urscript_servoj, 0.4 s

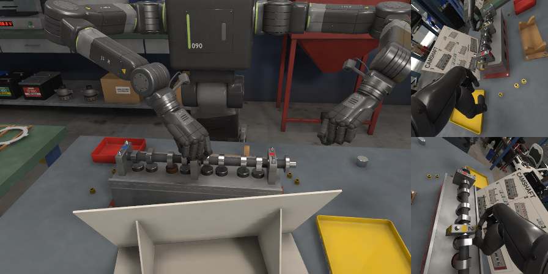R joints 98 26 -113 96 90 -33 8, 475 8 160, 0 -1 -100, 45 89 -1, 2, tips 18 34 106, 19 57 108, 7 45 63, -10 43 55, -22 42 51. L joints 92 82 -100 103 115 -54 -49, 405 360 181, 0 0 -100, -51 86 0, 12, tips 17 -28 106, 17 -66 108, 6 -44 74, -10 -41 66, -21 -39 59. Torso joints 346. Base. Camera 1078 128 582, -86 -13 -50, -13 99 -2
servoj([1.7153, 0.4478, -1.9764, 1.6745, 1.5640, -0.5793, 0.1481]) # right
rq_move(249) # right
set_thumb([0.018, 0.034, 0.106]) # right
set_index([0.019, 0.057, 0.108]) # right
set_middle([0.007, 0.045, 0.063]) # right
set_ring([-0.010, 0.043, 0.055]) # right
set_little([-0.022, 0.042, 0.051]) # right
servoj([1.6053, 1.4340, -1.7538, 1.8014, 2.0151, -0.9361, -0.8624]) # left
rq_move(224) # left
set_thumb([0.017, -0.028, 0.106]) # left
set_index([0.017, -0.066, 0.108]) # left
set_middle([0.006, -0.044, 0.074]) # left
set_ring([-0.010, -0.041, 0.066]) # left
set_little([-0.021, -0.039, 0.059]) # left
set_torso([0.346])
set_base([0.000, 0.000, 0.0000])

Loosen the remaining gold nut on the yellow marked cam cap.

servoj([1.4689, 0.4005, -1.6081, 1.3828, 1.9663, -1.0149, -0.8833]) # right
rq_move(255) # right
set_thumb([0.020, 0.052, 0.096]) # right
set_index([0.022, 0.038, 0.095]) # right
set_ring([-0.011, 0.044, 0.055]) # right
servoj([1.6126, 1.4374, -1.7494, 1.8050, 2.0149, -0.9460, -0.8574]) # left
rq_move(225) # left
set_thumb([0.017, -0.028, 0.107]) # left
set_little([-0.020, -0.039, 0.059]) # left
set_torso([0.342])
set_base([0.000, 0.000, 0.0002])
